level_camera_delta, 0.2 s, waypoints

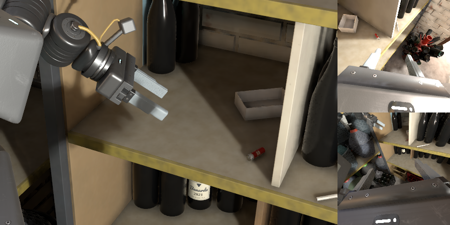R 206 504 397, -24 35 90, 96 -3 27, 110. L -6 535 902, 81 59 2, 1 1 -100, 69. Camera 745, 1 53 85, 100 -2 0

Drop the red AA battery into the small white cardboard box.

R501500500500500500500 L542536523495481507488
